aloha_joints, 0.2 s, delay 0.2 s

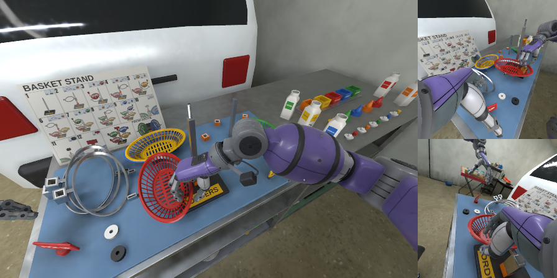R joints 78 45 -61 122 81 -58 -7, 381 -1 882, -15 20 -97, 27 95 15, 27, tips 14 25 124, 23 67 125, 5 67 125, -10 42 60. L joints 83 116 -75 124 142 -41 -31, 315 331 948, -17 -47 -87, -94 35 0, 96, tips 15 12 123, 21 -106 124, 4 -106 125, -13 -107 122. Torso joints 389. Base. Head -11 44. Camera 180 -16 1273, 71 -14 -69, -19 -98 0
[1.454, 2.025, -1.309, 2.166, 2.481, -0.720, -0.548, 1.00, 0.015, 0.012, 0.123, 0.021, -0.106, 0.124, 0.004, -0.106, 0.125, -0.013, -0.107, 0.122, 1.355, 0.778, -1.058, 2.133, 1.410, -1.019, -0.117, 0.28, 0.014, 0.025, 0.124, 0.023, 0.067, 0.125, 0.005, 0.067, 0.125, -0.010, 0.042, 0.060, 0.389, 0.000, 0.000, 0.000, -0.195, 0.760]

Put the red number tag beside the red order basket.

[1.454, 2.025, -1.309, 2.166, 2.481, -0.720, -0.548, 1.00, 0.015, 0.012, 0.123, 0.021, -0.106, 0.124, 0.004, -0.106, 0.125, -0.013, -0.107, 0.122, 1.365, 0.781, -1.050, 2.138, 1.422, -1.029, -0.112, 0.24, 0.015, 0.028, 0.124, 0.023, 0.065, 0.125, 0.007, 0.066, 0.125, -0.010, 0.040, 0.066, 0.389, 0.000, 0.000, 0.000, -0.196, 0.760]
